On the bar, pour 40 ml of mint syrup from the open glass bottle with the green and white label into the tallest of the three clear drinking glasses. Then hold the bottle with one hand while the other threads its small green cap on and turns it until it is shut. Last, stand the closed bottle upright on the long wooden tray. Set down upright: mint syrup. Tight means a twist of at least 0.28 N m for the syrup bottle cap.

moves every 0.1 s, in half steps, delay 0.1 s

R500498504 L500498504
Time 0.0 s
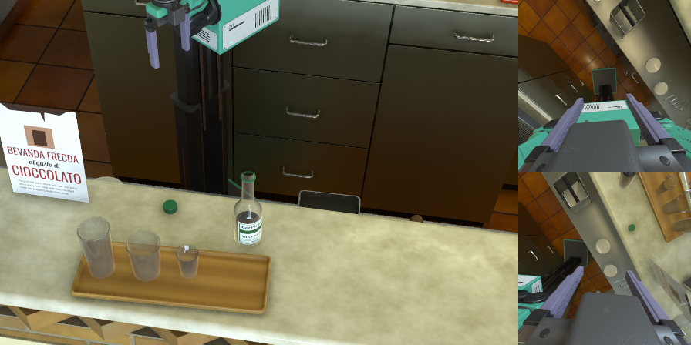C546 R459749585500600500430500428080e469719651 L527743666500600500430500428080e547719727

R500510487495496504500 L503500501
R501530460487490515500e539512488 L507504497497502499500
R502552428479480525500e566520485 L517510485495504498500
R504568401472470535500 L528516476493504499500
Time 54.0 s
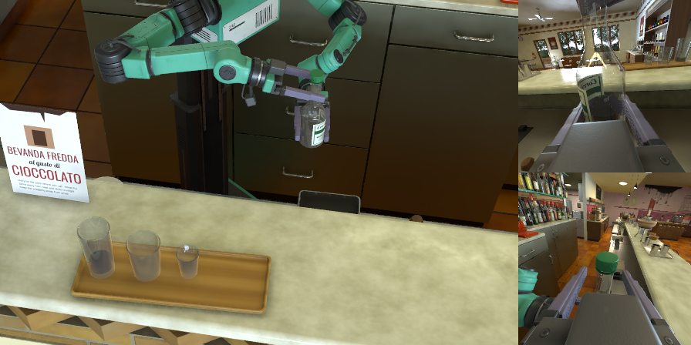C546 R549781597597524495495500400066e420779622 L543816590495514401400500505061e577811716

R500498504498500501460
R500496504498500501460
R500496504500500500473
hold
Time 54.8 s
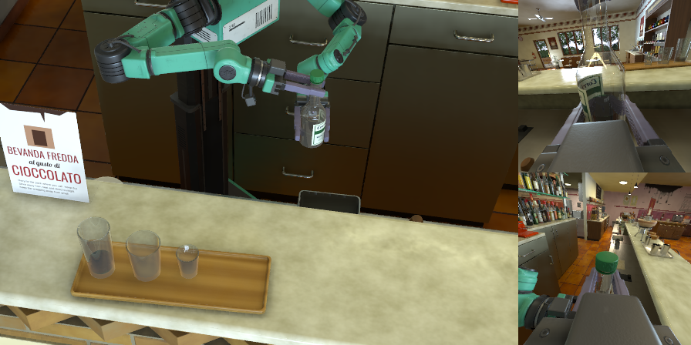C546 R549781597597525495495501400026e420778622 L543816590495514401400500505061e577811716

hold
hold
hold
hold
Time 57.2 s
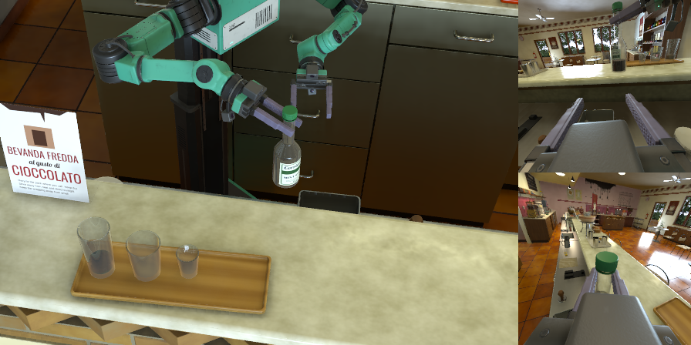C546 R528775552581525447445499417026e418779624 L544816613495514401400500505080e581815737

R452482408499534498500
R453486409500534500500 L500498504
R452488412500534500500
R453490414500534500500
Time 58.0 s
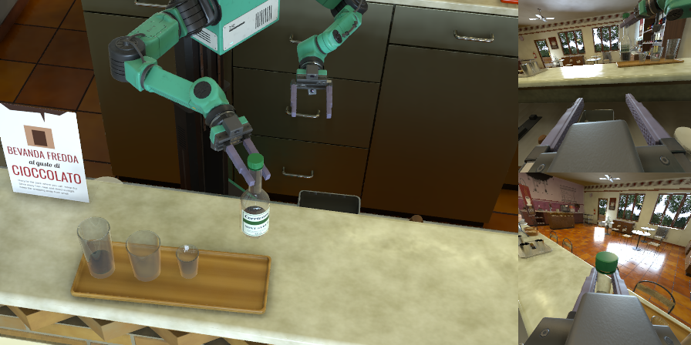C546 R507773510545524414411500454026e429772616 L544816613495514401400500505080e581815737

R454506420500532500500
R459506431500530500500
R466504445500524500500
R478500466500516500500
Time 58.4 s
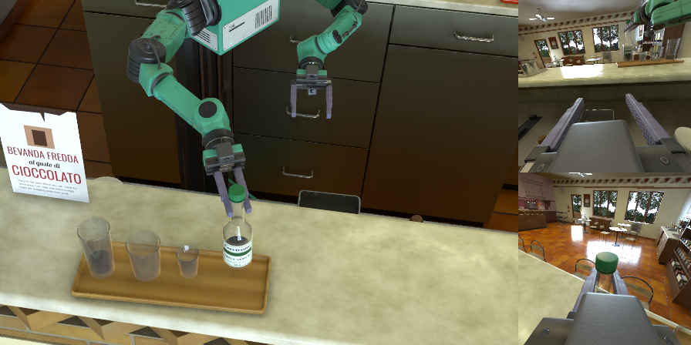C546 R497776491524524406403500475026e441770611 L544816612495514401400500505080e581815737

R487498486500510500500
R494494501
R499494507
R502494508500500500500
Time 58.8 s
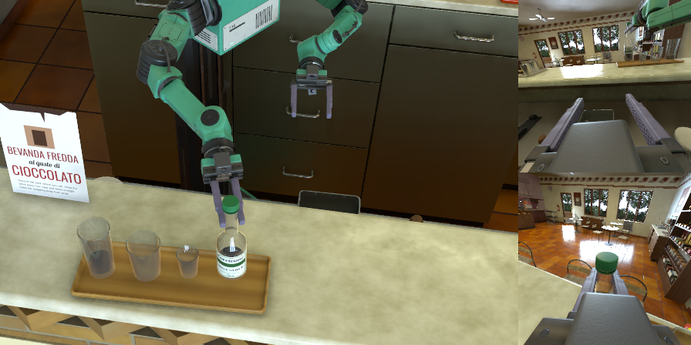C546 R495776486518524405402500481026e447770609 L544816613495514401400500505080e581815737

R502494508
hold
hold
hold
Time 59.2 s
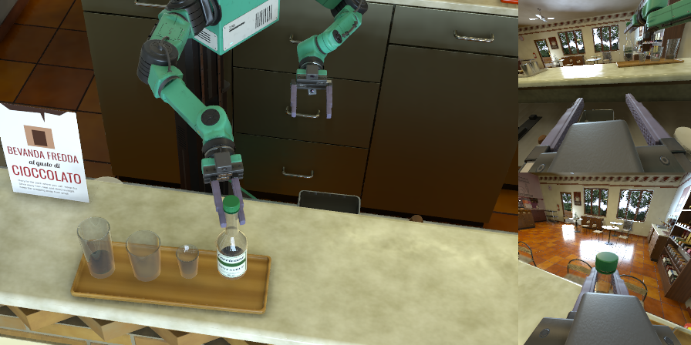C546 R495777486518524405402500481026e448770609 L544816613495514401400500505080e581815737

R498492510
R498490510
hold
R500492509
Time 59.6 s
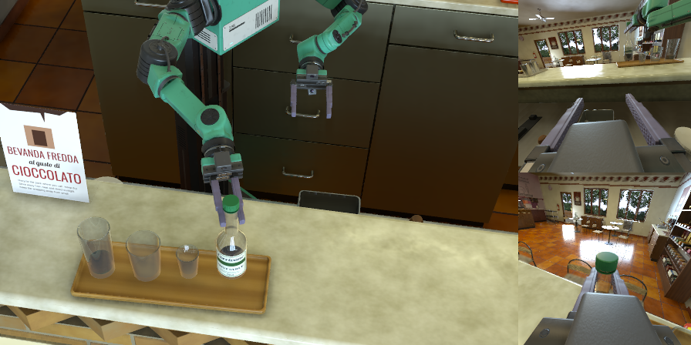C546 R495776487518524405402500481026e447770609 L544816613495514401400500505080e581815737

hold
hold
hold
hold
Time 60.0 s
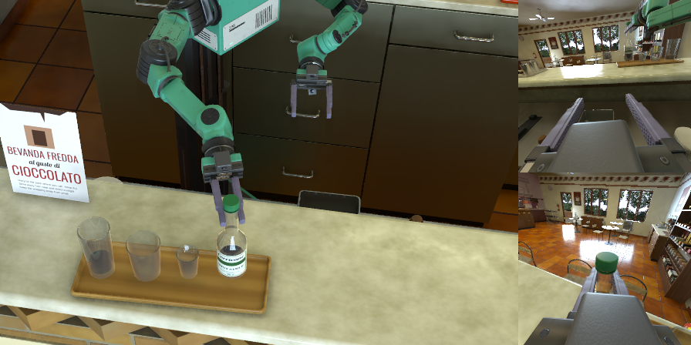C546 R495776487518524405402500481026e447770609 L544816613495514401400500505080e581815737

hold
hold
R500500509
R500506509
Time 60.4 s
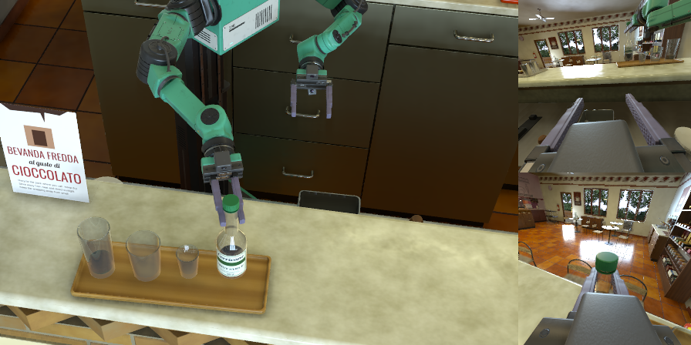C546 R495776487518524405402500481026e447770609 L544816613495514401400500505080e581815737

R499514507
R499518507
R499518507
R499514507
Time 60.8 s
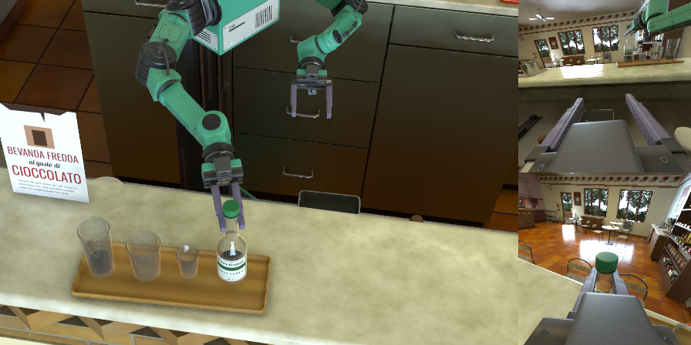C546 R495781487518524405402500481026e447771609 L544816613495514401400500505080e581815737

R500508509
R500500509
hold
hold
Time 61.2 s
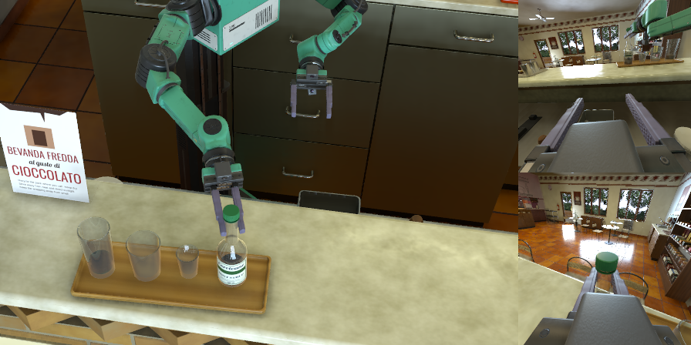C546 R495784487518524405402500481026e446773609 L544816613495514401400500505080e581815737

R499496507
R499500507
hold
hold
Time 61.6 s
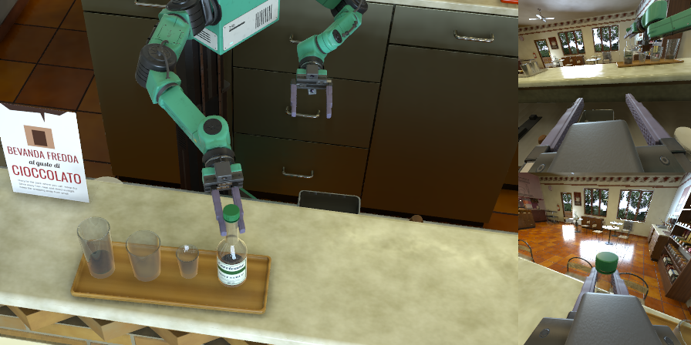C546 R495784487518523405402500481026e447773609 L544816613495514401400500505080e581815737

hold
R500502504503500501524
hold
hold
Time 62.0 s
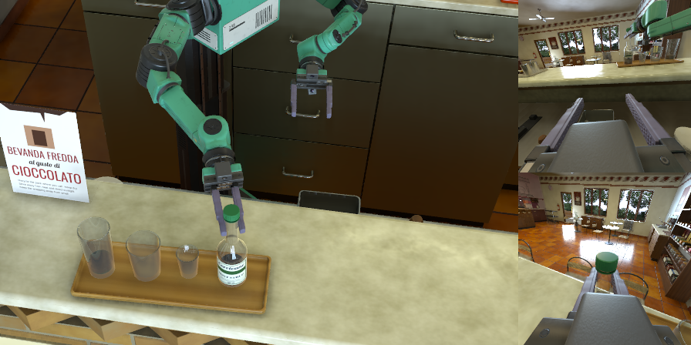C546 R495784487518524405402500481041e447773609 L544816613495514401400500505080e581815737

hold
R498496505500500500530
R497496512
R496494524
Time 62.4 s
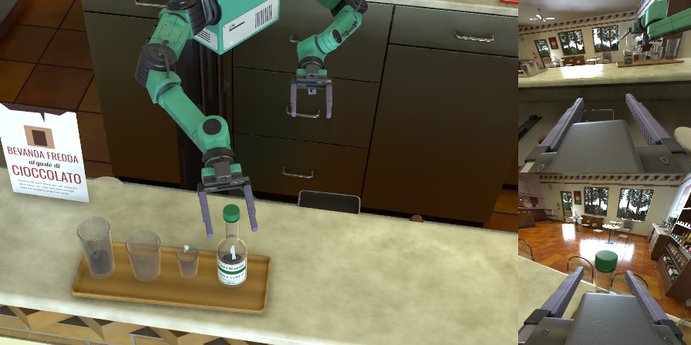C546 R494784487518525405402500481080e447773609 L544816613495514401400500505080e581815737

R495492540
R490488553
R489486565
R488486572
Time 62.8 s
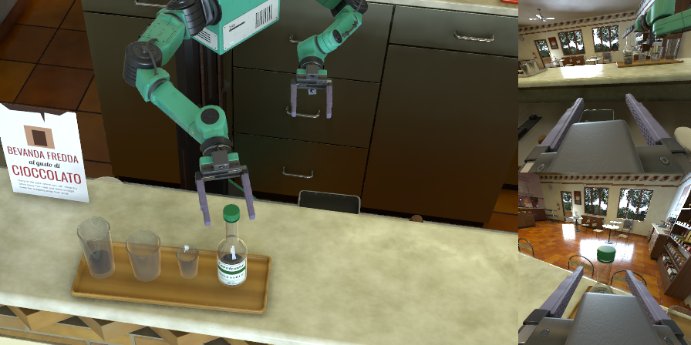C546 R493783496518524405402500481080e438773612 L544816613495514401400500505080e581815737

R488488570
R491488560
R494490543
R497494526
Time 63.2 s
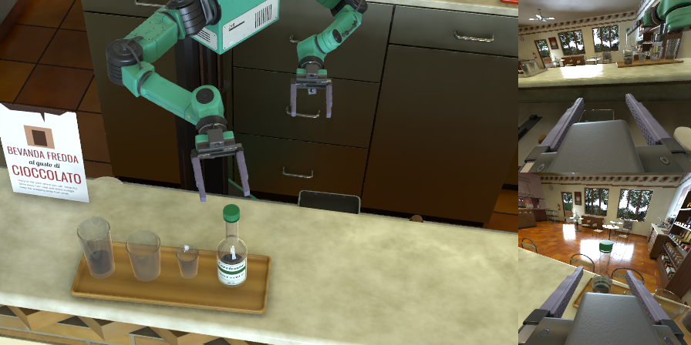C546 R490781510518524405402500481080e427776617 L544816613495514401400500505080e581815737

R500496513
hold
hold
hold
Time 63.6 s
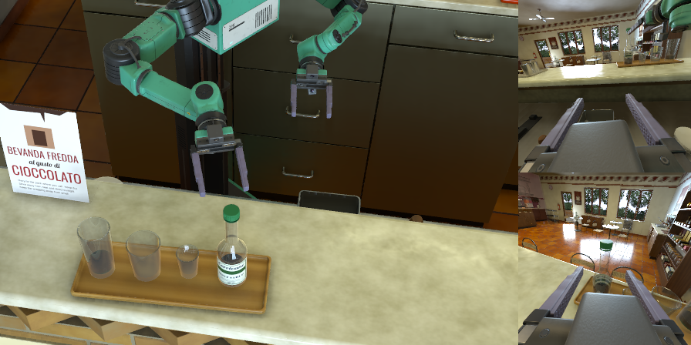C546 R490781512518525405402500481080e425777618 L544816613495514401400500505080e581815737

hold
hold
R499498503
R500500500
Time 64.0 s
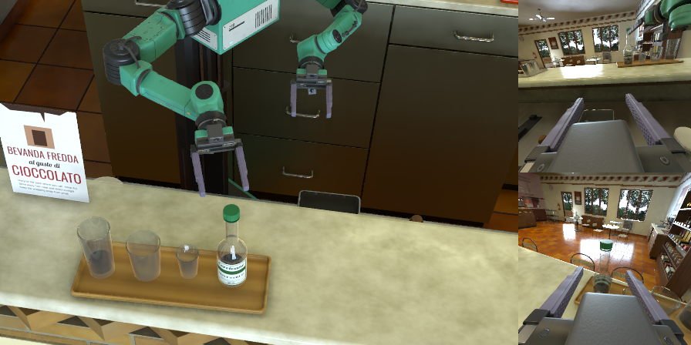C546 R490781512518525405402500481080e425777618 L544816613495514401400500505080e581815737

R501500502
hold
hold
hold
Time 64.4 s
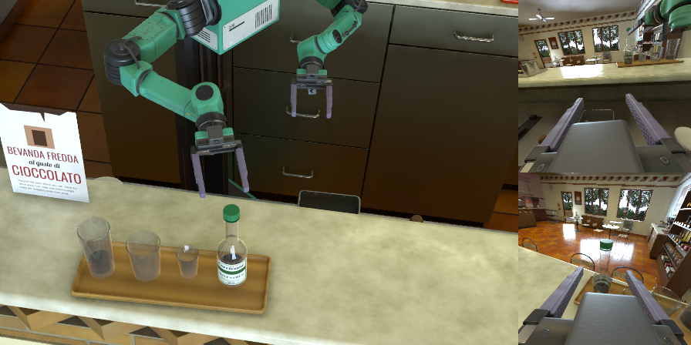C546 R490781511518525405402500481080e425777618 L544816613495514401400500505080e581815737

hold
hold
hold
hold
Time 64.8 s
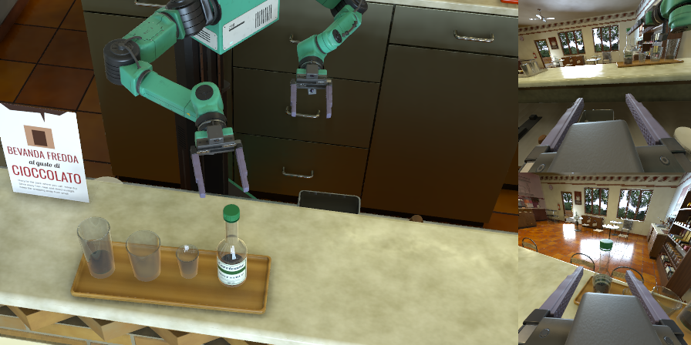C546 R490781511518525405402500481080e425777618 L544816613495514401400500505080e581815737

hold
hold
hold
hold
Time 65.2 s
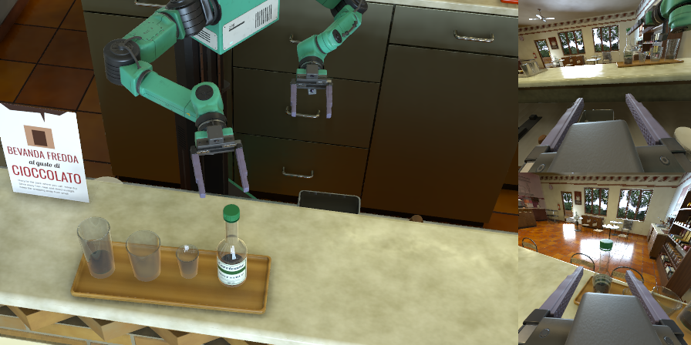C546 R490781511518525405402500481080e425777618 L544816613495514401400500505080e581815737

hold
hold
hold
hold
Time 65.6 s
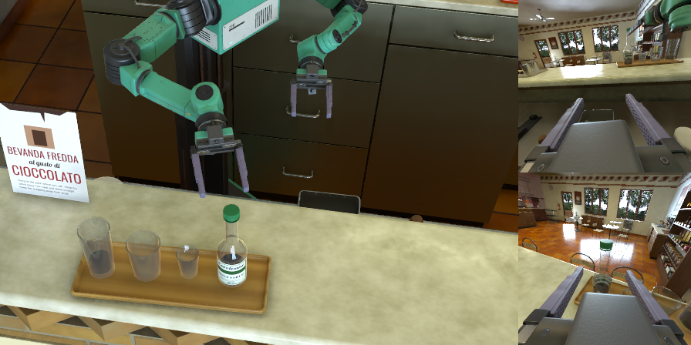C546 R490781511518525405402500481080e425777618 L544816613495514401400500505080e581815737

done
